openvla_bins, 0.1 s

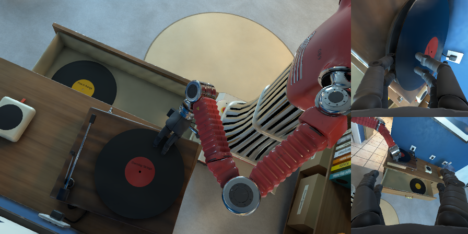R 189 -494 913, -53 85 7, -80 -46 -38, 126, tips 18 -74 147, 18 74 147, -18 74 147, -18 -74 147. L -43 97 1061, -51 72 47, -40 28 -87, 23, tips 18 19 147, 18 -19 147, -18 -19 147, -18 19 147. Camera 1927, 11 -35 -93

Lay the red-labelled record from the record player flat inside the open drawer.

128 128 128 128 128 128 255 128 128 128 128 128 128 128 128 128 128 128 128 128 129 128 128 128 128 45 128 128 128 128 128 128 128 128 128 128 128 128
